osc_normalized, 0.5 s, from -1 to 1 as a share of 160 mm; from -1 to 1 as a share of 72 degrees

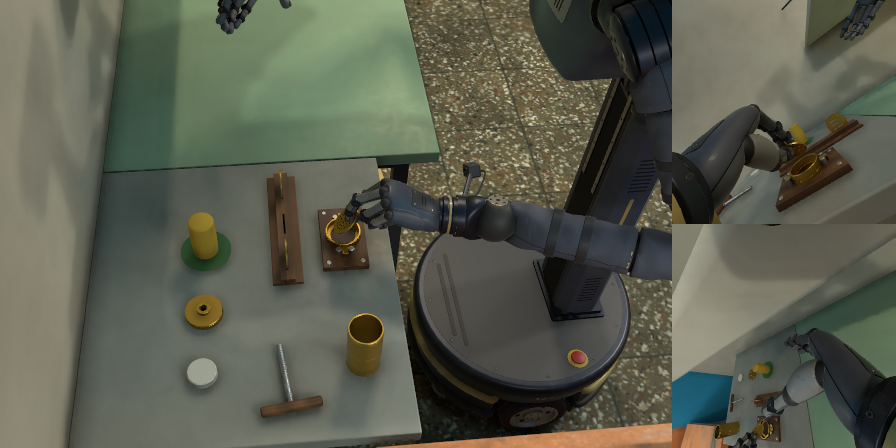R 601 -81 253, 7 96 -29, 91 -18 -38, 96, tips 15 -12 123, 21 106 124, 4 106 125, -13 107 122, -28 104 102. L 463 223 73, 79 -15 -59, -58 10 -81, 0, tips 15 -38 124, 24 -51 126, 7 -52 125, -10 -42 58, -22 -41 53. Camera 593 1014 1057, -8 -62 -78, -99 11 1

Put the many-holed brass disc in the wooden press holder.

[0.000, 0.000, 0.000, 0.000, 0.000, 0.000, -1.00, 0.000, 0.000, 0.000, 0.000, 0.000, 0.000, 0.000, 0.000, 0.000, 0.000, 0.000, 0.000, 0.000, 0.000, 0.000, 0.036, -0.009, -0.102, -0.024, -0.025, 0.012, 1.00, 0.000, 0.000, 0.000, 0.000, 0.000, 0.000, 0.000, 0.000, 0.000, 0.000, 0.000, 0.000, 0.000, 0.000, 0.000]
